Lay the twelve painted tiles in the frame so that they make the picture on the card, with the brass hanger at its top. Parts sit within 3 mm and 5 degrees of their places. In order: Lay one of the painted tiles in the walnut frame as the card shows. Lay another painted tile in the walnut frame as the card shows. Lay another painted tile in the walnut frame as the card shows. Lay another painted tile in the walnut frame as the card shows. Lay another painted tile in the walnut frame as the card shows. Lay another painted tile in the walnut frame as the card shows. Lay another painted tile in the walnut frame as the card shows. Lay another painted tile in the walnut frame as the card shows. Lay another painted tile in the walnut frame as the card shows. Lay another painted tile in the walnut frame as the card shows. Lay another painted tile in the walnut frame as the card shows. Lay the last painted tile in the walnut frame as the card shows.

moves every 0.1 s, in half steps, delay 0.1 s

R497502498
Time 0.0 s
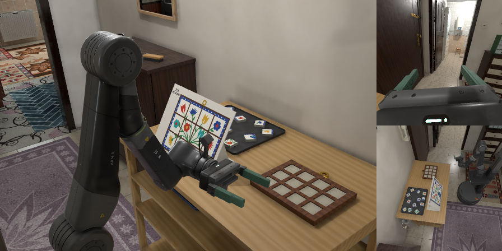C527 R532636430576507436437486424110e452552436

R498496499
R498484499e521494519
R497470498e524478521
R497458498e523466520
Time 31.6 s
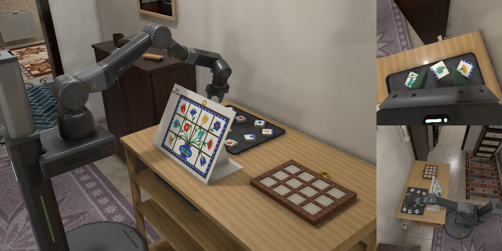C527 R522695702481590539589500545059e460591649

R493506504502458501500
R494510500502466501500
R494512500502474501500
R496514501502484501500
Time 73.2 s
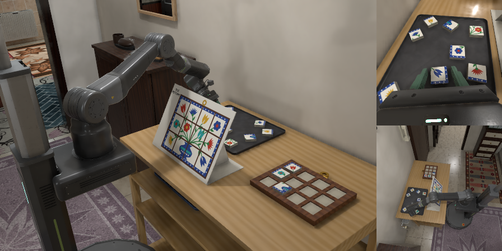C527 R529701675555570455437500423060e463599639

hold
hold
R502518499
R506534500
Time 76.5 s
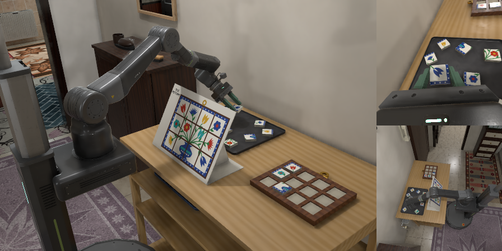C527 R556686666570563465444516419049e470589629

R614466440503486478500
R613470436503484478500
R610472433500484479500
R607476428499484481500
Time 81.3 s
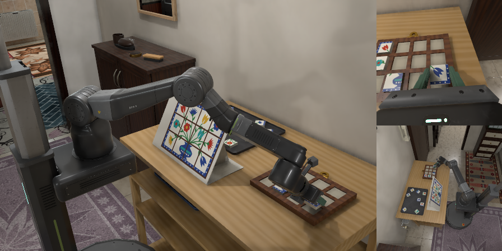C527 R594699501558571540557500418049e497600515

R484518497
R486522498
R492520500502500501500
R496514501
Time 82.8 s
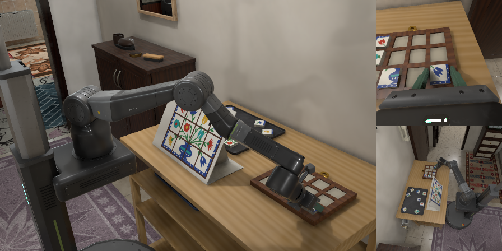C527 R592705500558571541557501418054e497603514

R498488499
R498478501
R498468501
R504464516
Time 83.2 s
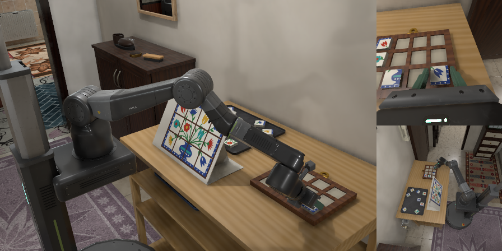C527 R592702500558571541557501418054e497601514

R511468541499496498500
R520472571499492498506
R526480594498488499500
R529484611498486501500
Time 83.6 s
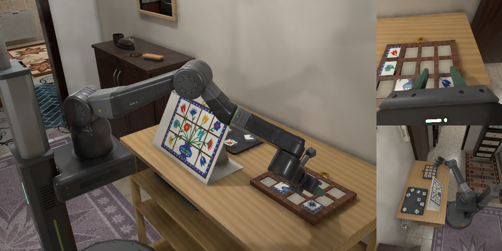C527 R596695514556571543561499421054e498595522

R527488619500486500500
R523490624500488500500
R519492625500488500500
R514492627500486500500
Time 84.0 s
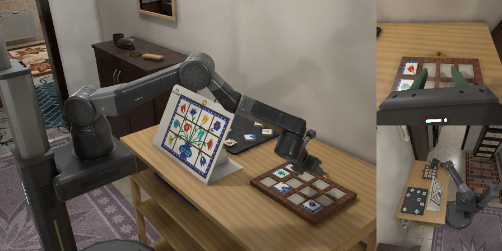C527 R602692540551571548569499427060e501593537

R510494626500486500500
R507496628498486499500
R503496628498486499500
R497496629500486500500
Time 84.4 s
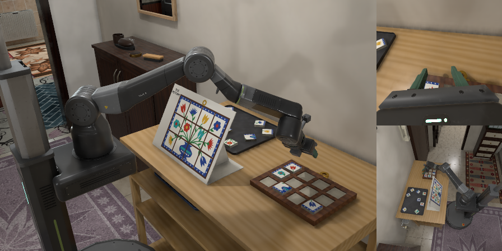C527 R603692568546572552576499435060e503593552

R493496627499486502500
R488498628499486502500
R484500629500486500500
R480500628500486500500
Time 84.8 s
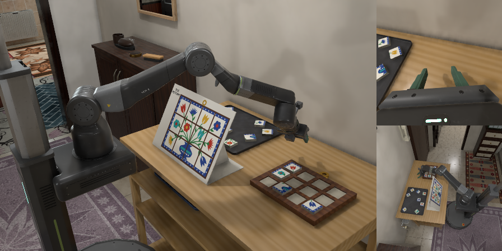C527 R601691595540572556582499443060e502593566

R477500625500486500500
R471500625500488500500
R467502624500488500500
R463502623500486500500
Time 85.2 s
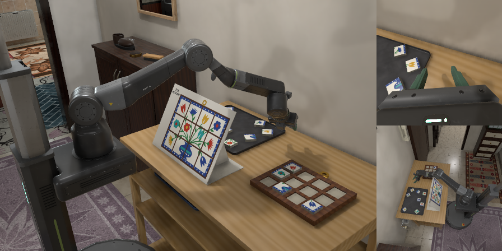C527 R595691622534573560587499451060e500593581

R459502621500486500500
R455502622500486500500
R451504621500486500500
R448504618500486500500
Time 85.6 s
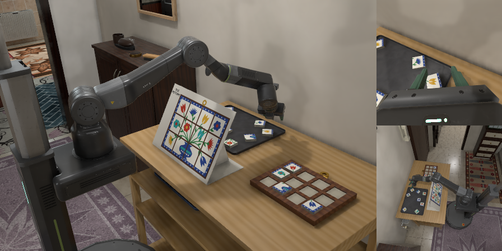C527 R587692645528573562592500460060e497594591

R444504615500488500500
R441506614500488500500
R435506612500486500500
R432508609500486500500
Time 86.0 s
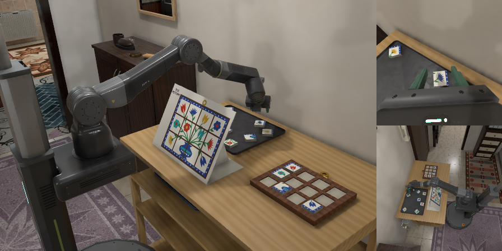C527 R575693670522573564595500469060e491595605

R430508606500486500500
R427510603500486500500
R423512602500488500500
R424516594500488500500
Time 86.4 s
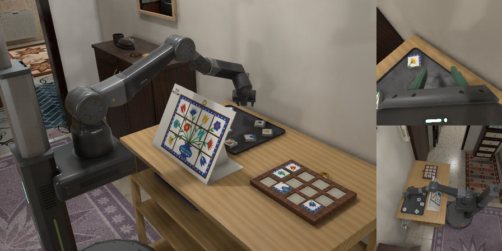C527 R558695696514574566598500480060e482598620

R427518582500488500500
R440518566500492500500
R454518549500494500500
R468518530499494502500
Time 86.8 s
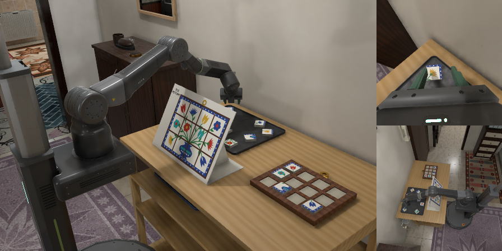C527 R544699711510574566599499486060e476601629

R483514514
R494508505
R498504499
hold
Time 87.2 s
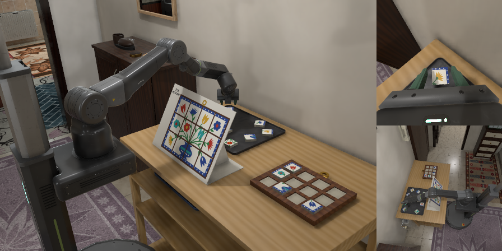C527 R542701713508574566599500488060e475603630

hold
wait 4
R501500496
hold
hold
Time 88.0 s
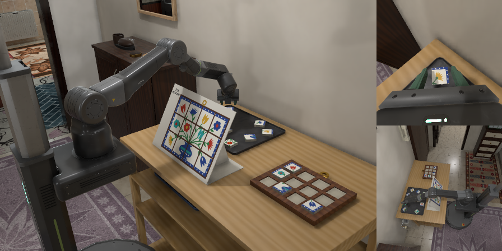C527 R543701712508574566599500488060e475603630

hold
R499518498
R501534498
R501532498
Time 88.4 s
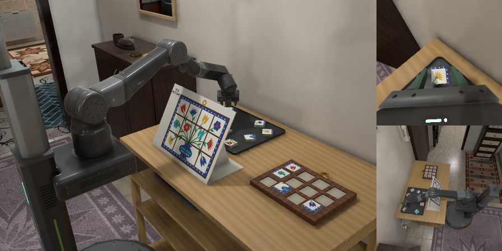C527 R543705712508574566599500488060e476606630

R501518498
R499512498
R499508498
hold
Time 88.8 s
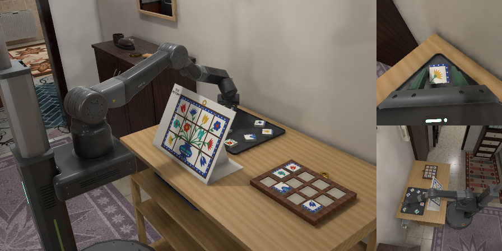C527 R543708712508574566599500488060e476608630

hold
R498500499500500500460
R498500499500500500460
R498500499500500500460
hold
R499500498501500498460
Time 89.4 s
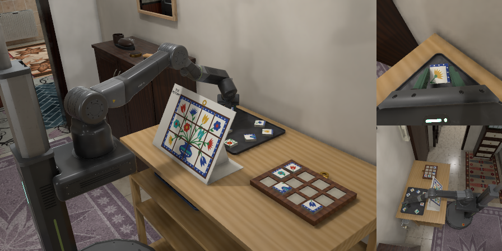C527 R543708712508574566599500488049e476608630

R499500498501500498490
R499500498500500500490
R501502498500500500490
hold
hold
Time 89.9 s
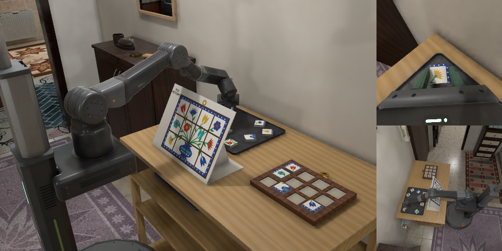C527 R543708712508574566599500488049e476608630

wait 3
R498494499
R498486499
R498472499
R499462496
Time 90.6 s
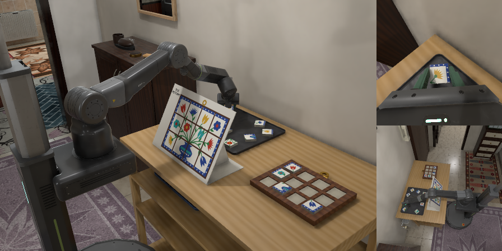C527 R543705712508574566599500488049e476606630

R498450485497494497500
R496442472494486492500
R492444450488474486500
R490454430482466482500
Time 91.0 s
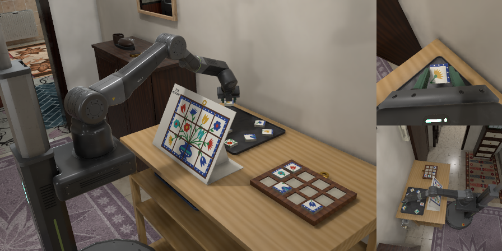C527 R542694706506577564600493498049e475594627

R487464419479460481500
R487474412478456483500
R487480411478454483500
R488486409477452485500
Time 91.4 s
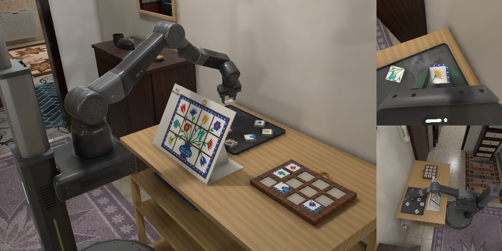C527 R540687688499585552593482531049e475582620

R486488408479450487500
R486490408478450489500
R489492407480450490500
R487496406481450492500
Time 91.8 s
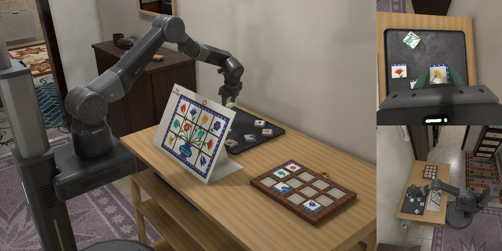C527 R538685671492592539577481561049e475577615

R485496406480450496500
R485496404482450499500
R485498404483448501500
R488500402483448501500
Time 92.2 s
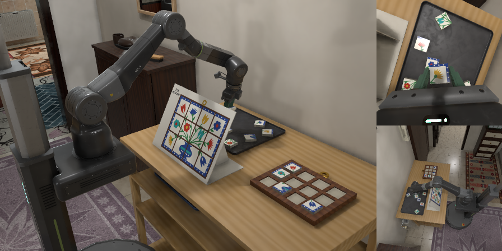C527 R535683648482596520544490589049e477572608

R485500404484448506500
R485500404485450508500
R486500408486454511500
R489500419488458511500
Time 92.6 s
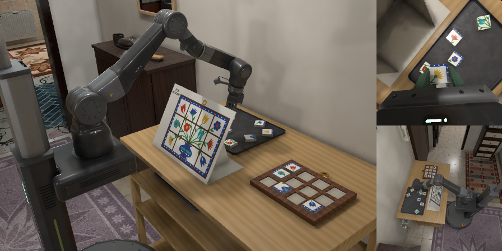C527 R533683628473596502510501600049e479570604

R490502436491466510500
R492504452493476508500
R495502469496486505500
R497500482497492503500
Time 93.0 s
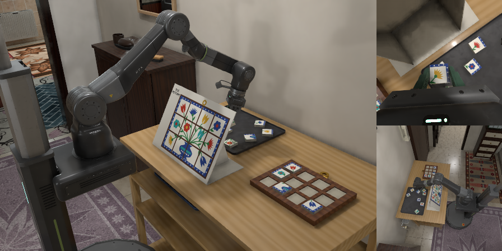C527 R531683618468594492491505599049e480571602

hold
hold
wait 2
R498502499
R496502501
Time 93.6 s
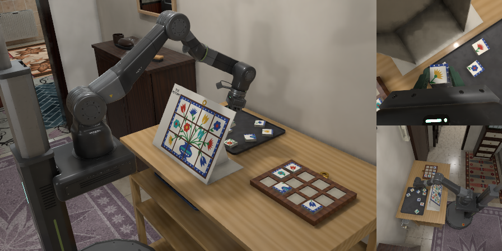C527 R531683617467594490489506599049e481571602

hold
hold
hold
hold
B500493500
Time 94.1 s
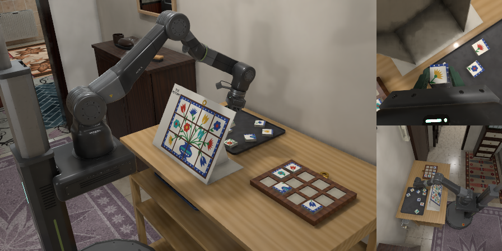C527 R531683617467594490489506599049e480571602

B500481500
B500467500
B500455500
B500446500
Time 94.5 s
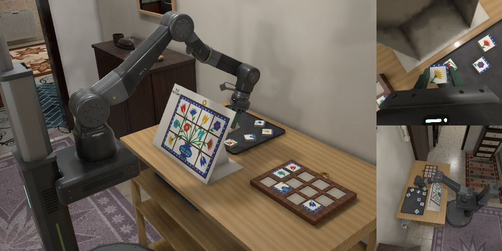C527 R538683607467594490489507599049e488571591

B500440500
B499438500
B499439501
R498500499 B500444500
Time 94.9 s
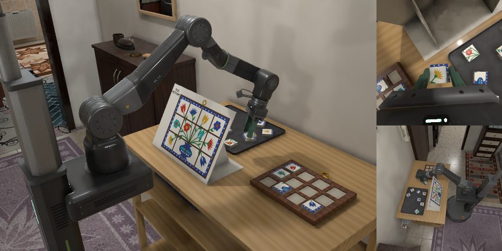C527 R553683585467594490489506599049e502571570

B500451500
B500461500
B500474500
B500489501
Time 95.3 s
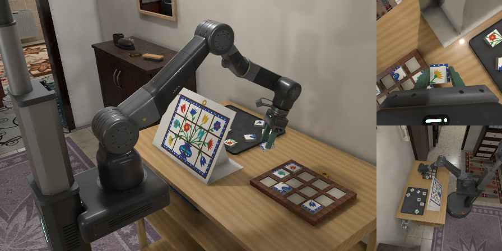C527 R565684568466594492489505599049e511570557

hold
hold
hold
hold
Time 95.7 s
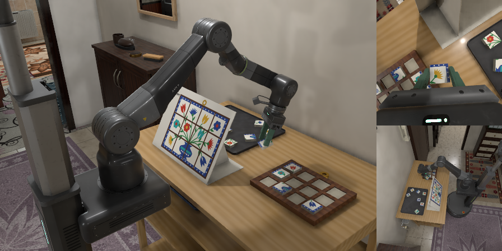C527 R563683571467594490489506599049e510570558

hold
hold
R495498490499496502500
R492498477499490504500
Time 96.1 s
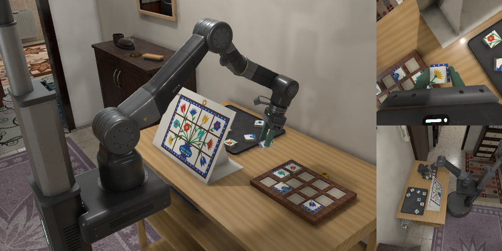C527 R563683570467594490488506599049e510570557

R493498462496484507500
R492500451495478511500
R490504438493472515500
R489510426494466521500
